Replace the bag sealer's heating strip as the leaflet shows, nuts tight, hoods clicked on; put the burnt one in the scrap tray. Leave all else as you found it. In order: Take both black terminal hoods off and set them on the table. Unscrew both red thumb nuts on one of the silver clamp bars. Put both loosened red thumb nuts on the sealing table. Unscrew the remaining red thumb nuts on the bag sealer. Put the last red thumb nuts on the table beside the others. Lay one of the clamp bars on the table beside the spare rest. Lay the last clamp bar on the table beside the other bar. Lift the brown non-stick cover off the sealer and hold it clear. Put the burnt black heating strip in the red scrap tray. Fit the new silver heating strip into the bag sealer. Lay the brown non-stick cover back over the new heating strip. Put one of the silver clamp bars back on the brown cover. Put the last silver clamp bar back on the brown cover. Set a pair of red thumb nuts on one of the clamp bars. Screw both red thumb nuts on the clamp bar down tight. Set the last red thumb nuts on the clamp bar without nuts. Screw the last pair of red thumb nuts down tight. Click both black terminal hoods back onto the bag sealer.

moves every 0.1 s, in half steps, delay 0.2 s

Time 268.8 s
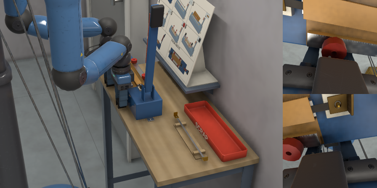C532 R483736619500600500532500405040e448665548 L470736658500600500532500405040e391665646

R500418500498500499500 L500420500
R503430502498504499493 L502430501500504500493
R521458516500522500500 L508458502500524500500
R542484531500540500500 L516486504502548501500
R556494543500554500500 L521498507501564503500
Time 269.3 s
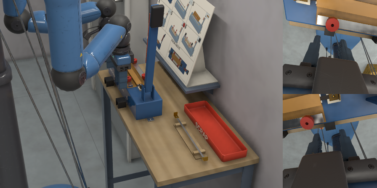C532 R483715619500600500531500405040e448665548 L470715658501600500531500405040e391665645

R563496547500562500500 L523500508499570502500
R563496547500564500500 L523500508500572500500
R558494544500560500500 L521498507501574498500
R545494535501548498500 L521496507500574500500
R530496524501532498500 L521498507500574500500
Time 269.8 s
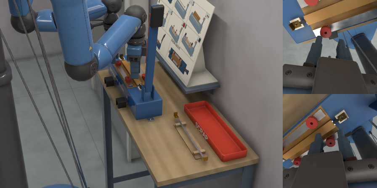C532 R496713629500600500486500401033e457665562 L474714659500600500480500402033e397666646

R515498511500516500500 L521498507500574500500
L521498507500574500500
L521498507500574500500
L521498507500574500500
L521498507500574500500
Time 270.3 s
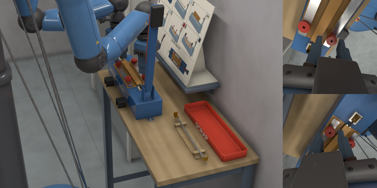C532 R505712636500600500455500411033e462663569 L480713662500600500421500438033e403665647

L521498507500574500500
R500500500 L521498507500574500500
L524498507499574497500
L521498507498574499500
L521496507500574500500
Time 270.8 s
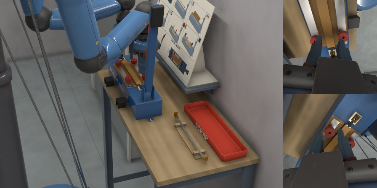C532 R505712636500600500455500410033e462663569 L487713664499600500401499511033e409665649

L521498507501572498500
L521498507501568498500
L515498506500554500500
L510498503500538500500
L506498501500520500500
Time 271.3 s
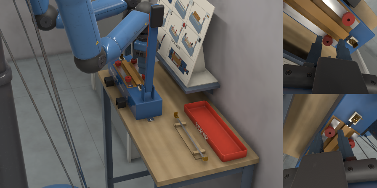C532 R505712636500600500455500410033e462663569 L493712666500600500430500572033e415664650

hold
L500500500500502500500
hold
hold
R500514500 L500514500
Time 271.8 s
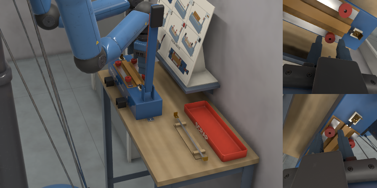C532 R505712636500600500455500410033e462663569 L494712667500600500445500583033e417664650

R500528500 L500528500
R500532500 L498532499
R500528500 L498528499
R500516500 L500516500
hold
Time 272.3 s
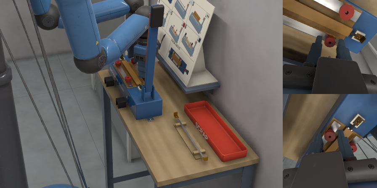C532 R505717636500600500455500410033e462663569 L494717667500600500445500584033e417664650

R498500499
R498500499501500498480 L500500500500498500480
hold
hold
hold
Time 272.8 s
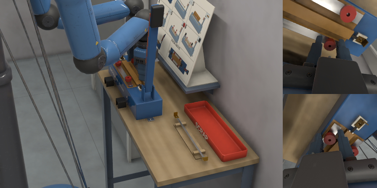C532 R505719636500600500456500410033e461663569 L494719667500600500444500583033e416664650

hold
hold
hold
hold
R500498500497456501500 L500498500501456498500
R500498500497410501500 L500498500501410498500
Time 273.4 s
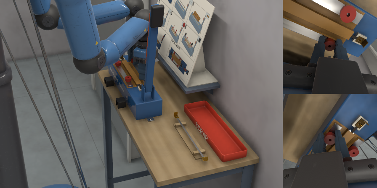C532 R505719636501600500456501410023e461663568 L494719667500600500444500583023e416664650

R500498500500394500500 L500498500500394500500
R500498500500392500500 L500498500500392500500
R498498499500392500500 L500498500500392500500
R498498499500392500500 L500498500500394500500
R498498499500394500500 L500498500500394500500
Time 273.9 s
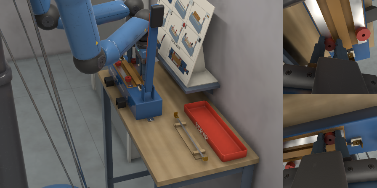C532 R505719636500600500537500407023e461663569 L494719667500600500401500514023e416664650

R498498499500394500500 L500498500500392500500
R498498499500392500500 L498498499500392500500
R500498500500392500500 L498498499500394500500
R500498500500392500500 L498498499500394500500
R500498500500394500500 L498498499500392500500
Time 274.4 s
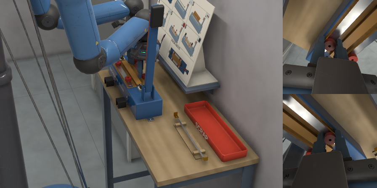C532 R505719636500600500599500483023e461663569 L494719667500600500436500423023e416664650

R500498500500394500500 L498498499500392500500
R501498498500392500500 L498498499500392500500
R500498500500392500500 L498498499500392500500
R500498500500394500500 L498498499500394500500
R500498500500392500500 L498498499500394500500
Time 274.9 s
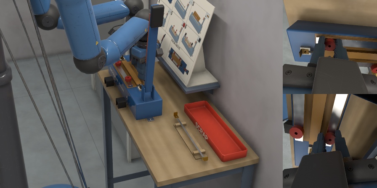C532 R505719636500600500566500575023e461663569 L494719667500600500532500405023e416664650

R500498500500400500510 L498498499500400500510
R500498500500438500506 L498498499500438500506
R500498500500478500500 L498498499500478500500
hold
hold
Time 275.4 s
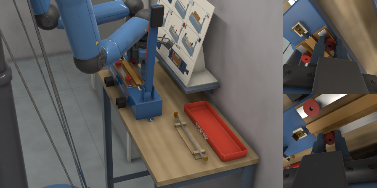C532 R505719636500600500494500600023e462663569 L494719667500600500590500455023e416664650

hold
R499500497500508500500 L500500500500508500500
R498500499500546500500 L500500500500546500500
R500500500500586500500 L500500500500586500500
R500500500500604500500 L500500500500604500500
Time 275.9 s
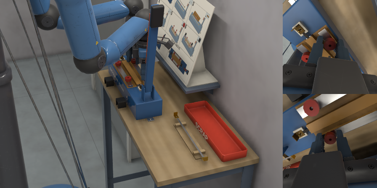C532 R505719636500600500501500600029e462663569 L494719667500600500586500450029e416664650

R500500500500606500500 L500500500500606500500
R500500500500606500500 L500498500500606500500
R500500500500606500500 L500498500500608500500
R498500499500608500500 L500500500500608500500
R498498499500608500500 L500500500500606500500
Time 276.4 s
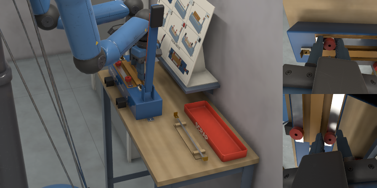C532 R505719636500600500583500556029e461663569 L494719667500600500507500400029e416664650

R500498500500608500500 L500498500500606500500
R500500500500608500500 L500498500500608500500
R500500500500606500500 L500500500500608500500
R500500500500606500500 L500500500500606500500
R500498500500608500500 L500500500501608498500
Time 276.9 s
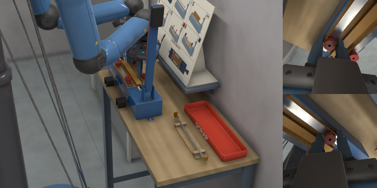C532 R505719636500600500591500458029e461663568 L494719667500600500418500442029e416664650

R500498500500606500500 L498500499501608498500
R500500500500606500500 L498500499500606500500
R500500500500608500500 L500498500500606500500
R500500500500608500500 L500498500500608500500
R500500500500600500500 L500500500500600500500
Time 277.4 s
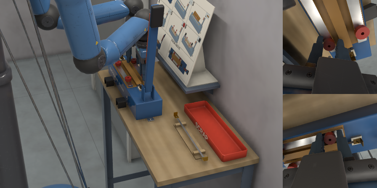C532 R505719636501600500512500401029e461663569 L494719667500600500408500539029e416664650

R500500500500562500500 L500500500500562500500
hold
hold
R498498499500500500484 L500500500500500500484
hold
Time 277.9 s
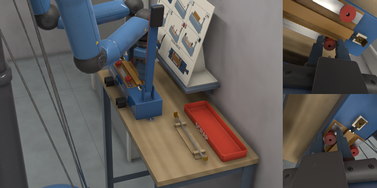C532 R505719636500600499456499410029e462663569 L494719667500600500444500583029e416664650

hold
hold
hold
hold
R501500498500492500500 L500500500500492500500
R501500498500456500500 L500500500500454500500
